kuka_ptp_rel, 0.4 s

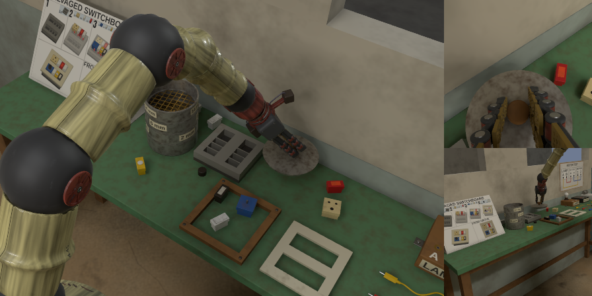R joints -10 28 35 75 -72 24 -78, 813 33 127, 56 -29 -77, -47 -88 -1, 28. Torso joints 257. Camera -44 -421 1056, 55 44 -71, 67 -75 5

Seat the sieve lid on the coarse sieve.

PTP_REL {A1 -5.84, A2 -5.23, A3 -2.91, A4 6.18, A5 4.29, A6 0.10, A7 -5.76}
GRIP(0.9)
